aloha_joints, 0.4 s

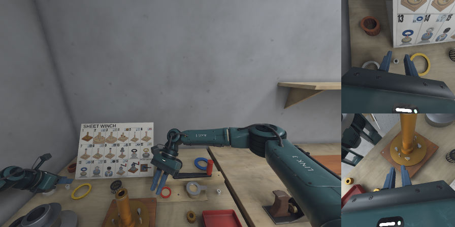R joints 92 35 -104 86 -46 72 -89, 432 -70 130, -40 51 -76, 79 62 1, 16. L joints 86 44 -116 54 -42 33 -49, 670 334 50, 53 -38 -76, -57 -82 1, 34. Torso joints 435. Base. Head -18 19. Camera 118 -28 545, 90 -28 -33, -30 -95 0
[1.508, 0.766, -2.018, 0.949, -0.728, 0.584, -0.860, 0.31, 1.604, 0.612, -1.815, 1.509, -0.800, 1.255, -1.555, 0.15, 0.435, 0.000, 0.000, 0.000, -0.306, 0.340]

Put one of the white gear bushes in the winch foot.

[1.508, 0.766, -2.018, 0.949, -0.728, 0.583, -0.858, 0.31, 1.659, 0.778, -1.836, 1.704, -0.844, 1.061, -1.285, 0.15, 0.435, 0.000, 0.000, 0.000, -0.306, 0.340]
